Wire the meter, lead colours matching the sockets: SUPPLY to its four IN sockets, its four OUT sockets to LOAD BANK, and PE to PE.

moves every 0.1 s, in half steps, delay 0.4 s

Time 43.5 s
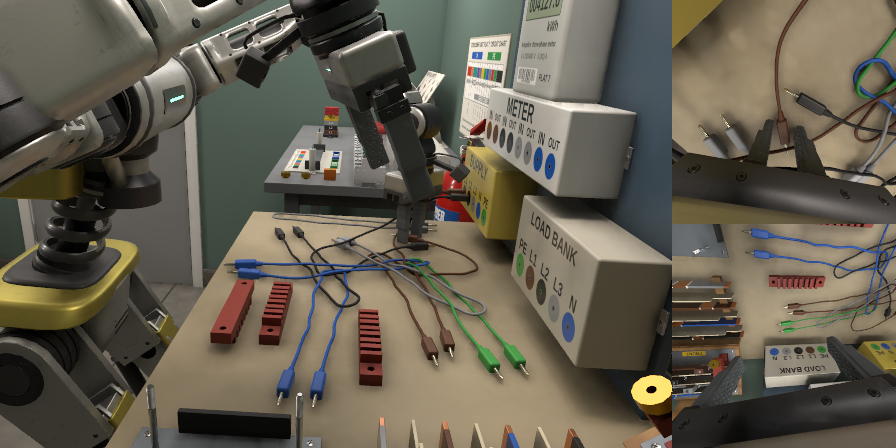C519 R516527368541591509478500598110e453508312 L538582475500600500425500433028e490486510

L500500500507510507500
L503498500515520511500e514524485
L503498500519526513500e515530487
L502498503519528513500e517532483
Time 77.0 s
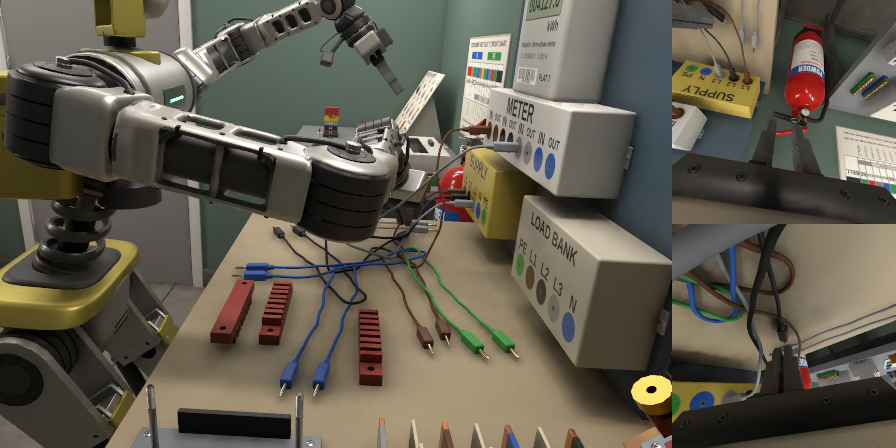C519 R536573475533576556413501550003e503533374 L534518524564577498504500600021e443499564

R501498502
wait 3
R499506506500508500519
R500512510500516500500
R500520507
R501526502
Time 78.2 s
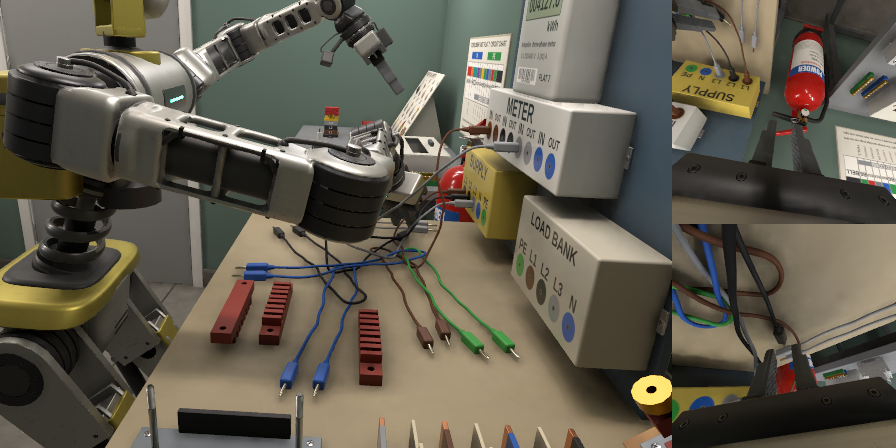C519 R536575477537576553417501556022e503534377 L534518524564577498504500600021e443499564

R500500500
R500500500501502502479
hold
R500500500500500500500
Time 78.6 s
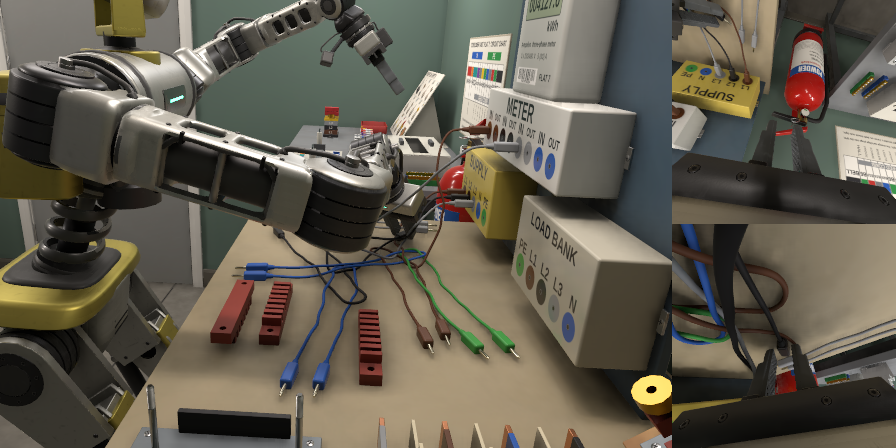C519 R536579477537576553417501556022e502537377 L534518524564577498504500600021e443499564

hold
hold
hold
R485486479500502500500
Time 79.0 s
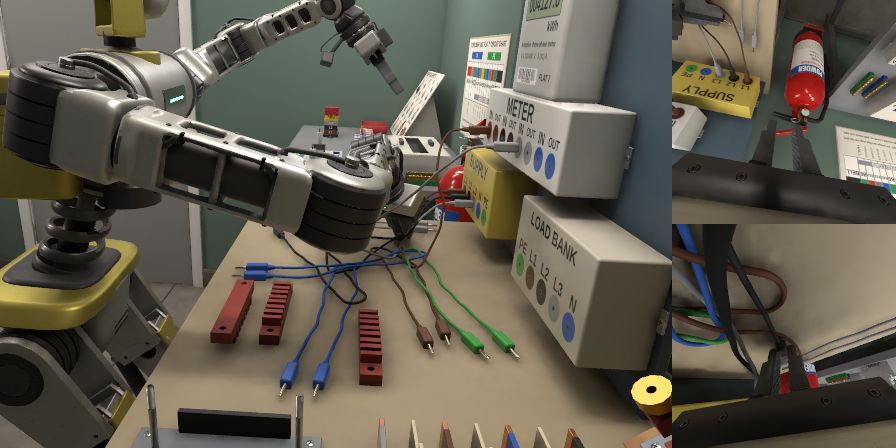C519 R536579477537576553418500557012e502537377 L534518524564577498504500600021e443499564

R473470458500506500500e500480458
R469450453500510500500
R472436461500516500500
R480418475502524499500
R488406486502532499500
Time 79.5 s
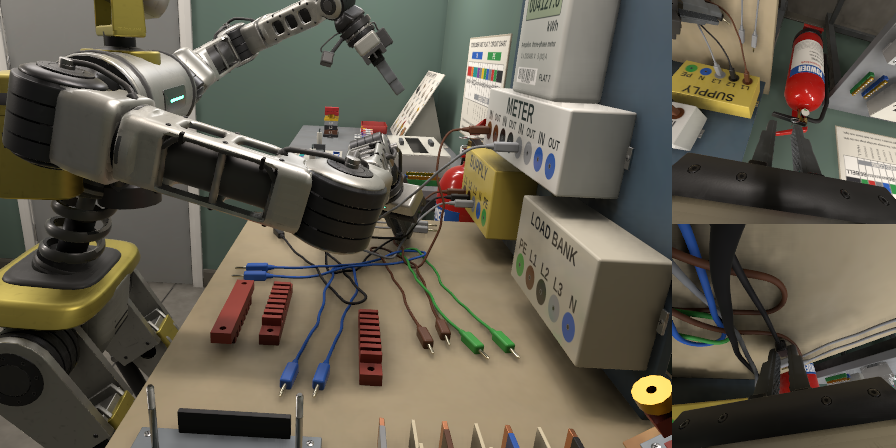C519 R535578475537576553418500557012e502537375 L534518524564577498504500600021e443499564

R491398494502534499500
R491394494500534497500e511432536
R490392493500536497500
R490392493500536497500
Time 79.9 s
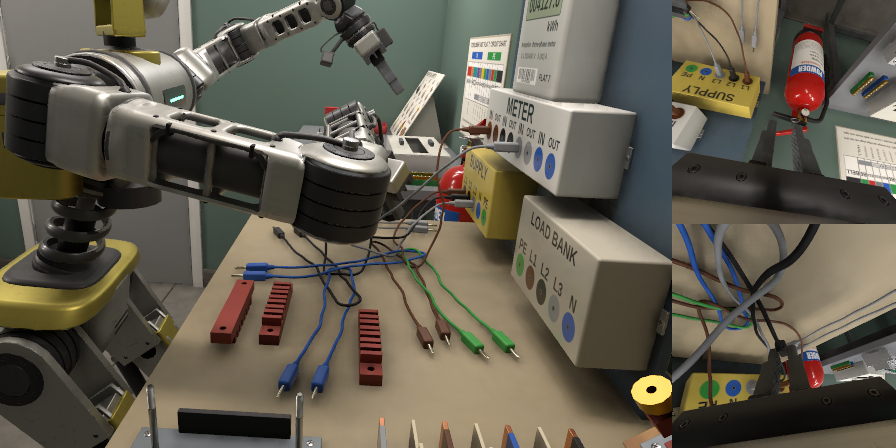C519 R529564467544575549426500567012e502530368 L534518524564577498504500600021e443499564

R493406490500534497500
R498426480502534499500
R513450446502534499500
R531468419500532497500
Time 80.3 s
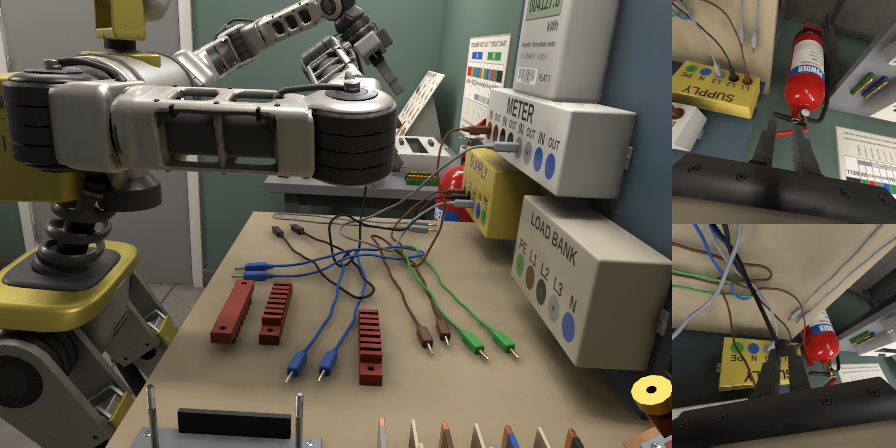C519 R527542465556574536446500584012e504517375 L534518524564577498504500600021e443500563

R556488424500532497500e497492458
R578502445500534497500e499496481
R589510466499536496500e501500509
R587512480499532496500e502502520
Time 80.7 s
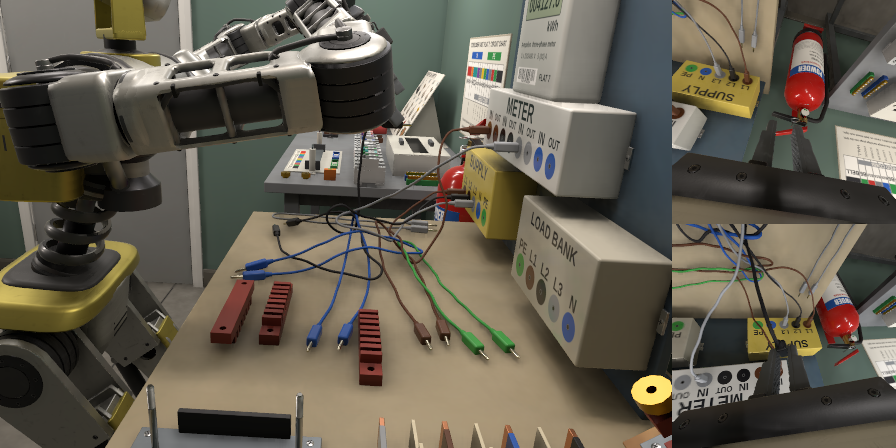C519 R527525459565573521469500595012e503506380 L534518524564577498504500600021e443499563

R572510491500520497500e502502516
R554510496
R529508499
R510502500
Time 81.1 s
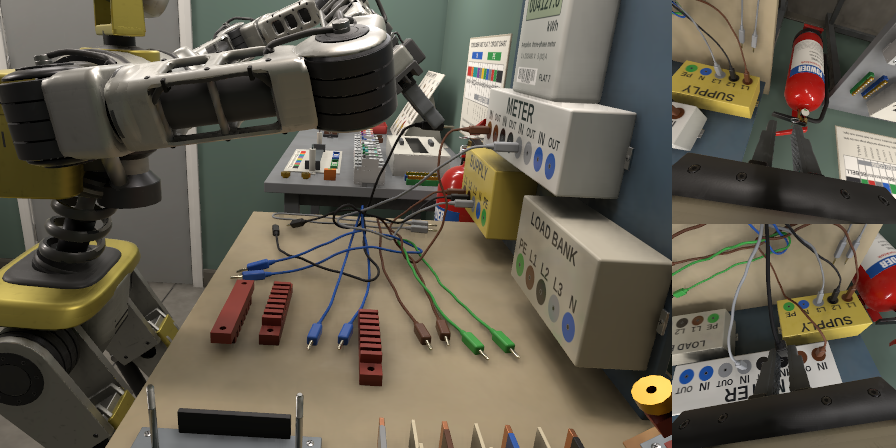C519 R542524446570572504495500600012e503505375 L534518524564577498504500600021e442499564

hold
hold
R504500499
R510500500
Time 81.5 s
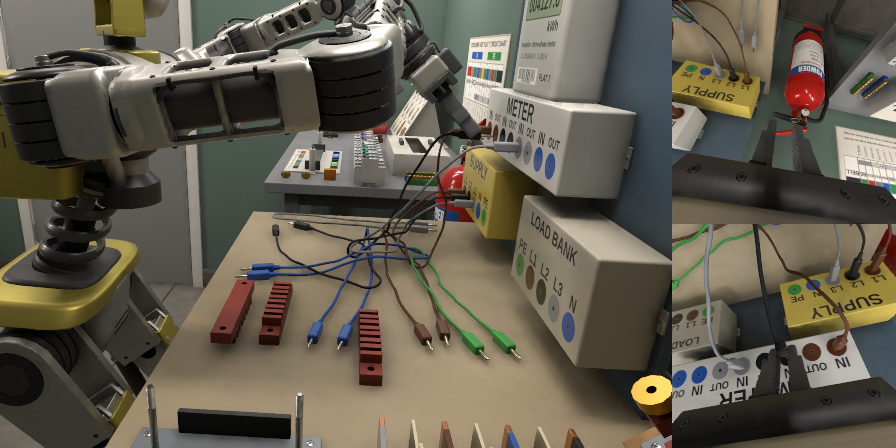C519 R554527445570571497504500600012e504506378 L534518524564577498504500600021e443499564

R513500501
R516500501
R522500499
R529500499
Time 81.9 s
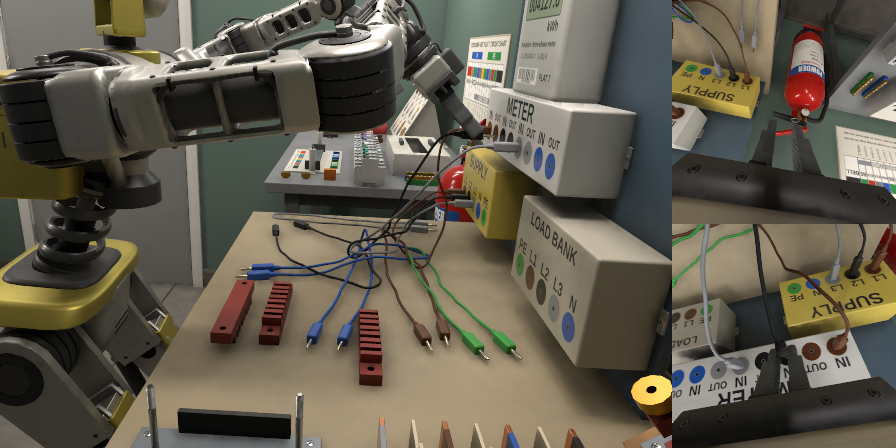C519 R555526445571571498503500600012e504506377 L534518524564577498504500600021e443499564

R533498499
R532498500
R524498500
hold
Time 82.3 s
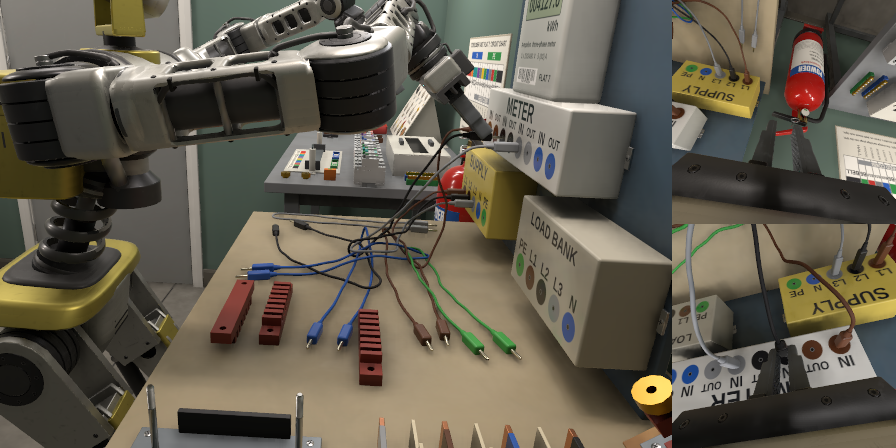C519 R559527445570571497504500600012e504506378 L534518524564577498504500600021e443499564

hold
R529498499
R533498499
R534498500
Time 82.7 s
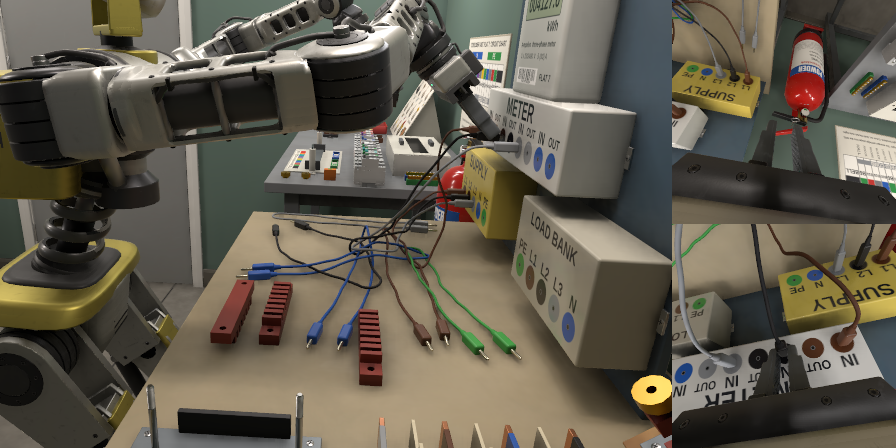C519 R561527445569572497503501600012e504507380 L533518524564577498504500600021e442499564

hold
hold
R539498499
R543498499
hold
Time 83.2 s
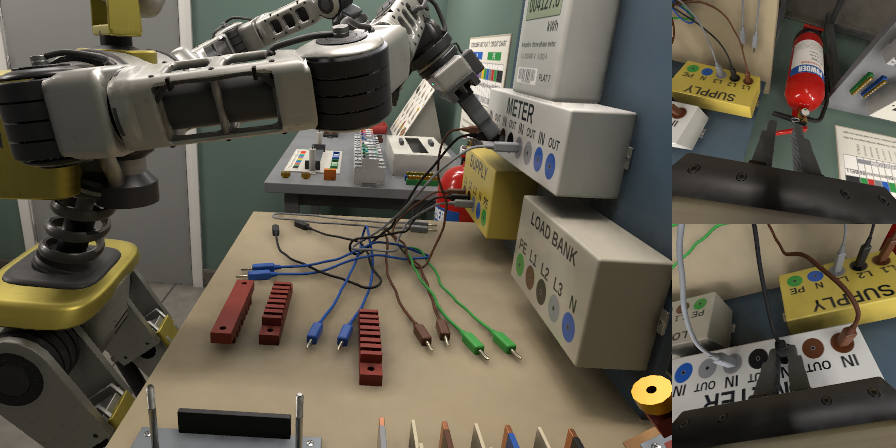C519 R561527445568573497503501600012e504507380 L533517524564577498504500600021e442499564

hold
hold
R517498500
R503498500
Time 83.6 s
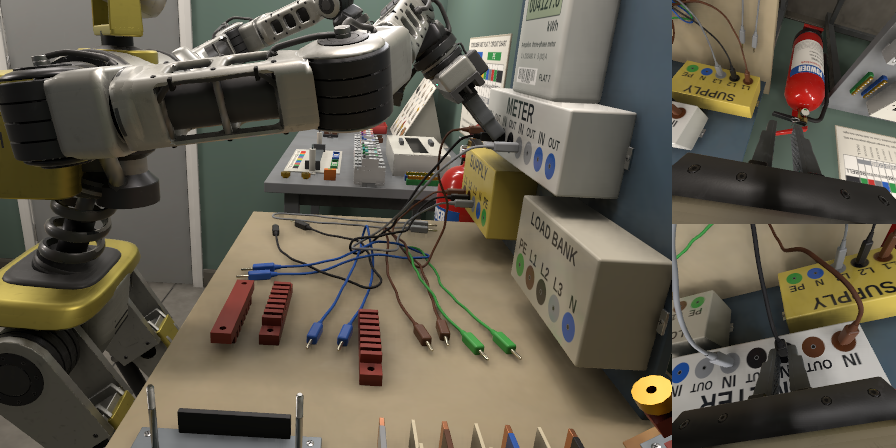C519 R562527444568573497503501600012e504507381 L534518524564577498504500600021e443499564

R501496502
R501496502
hold
R501496502500500497510
R501496502500500497507
